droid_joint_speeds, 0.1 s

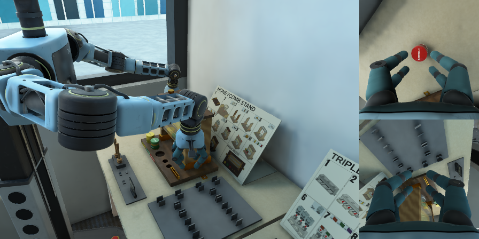R joints 96 52 -110 101 -83 66 52, 484 -197 221, 2 17 -98, -99 11 0, 27, tips 18 -22 131, 19 22 131, -19 22 131, -19 -22 132. L joints 44 46 -45 54 -131 84 -21, 506 500 92, -8 21 -97, 93 -34 -16, 43, tips 19 30 131, 19 -29 131, -19 -30 131, -19 29 131. Torso joints 802. Base. Camera 360 -822 717, 13 87 -48, 99 -15 0

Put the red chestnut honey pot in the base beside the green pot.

[0.00, 0.00, 0.00, 0.00, 0.00, 0.00, 0.00, 0.75, 0.000, 0.000, 0.000, 0.000, 0.000, 0.000, 0.000, 0.000, 0.000, 0.000, 0.000, 0.000, 0.00, 0.00, 0.00, 0.00, 0.00, 0.00, 0.00, 0.62, 0.000, 0.000, 0.000, 0.000, 0.000, 0.000, 0.000, 0.000, 0.000, 0.000, 0.000, 0.000, 0.000, 0.000, 0.000, 0.00]
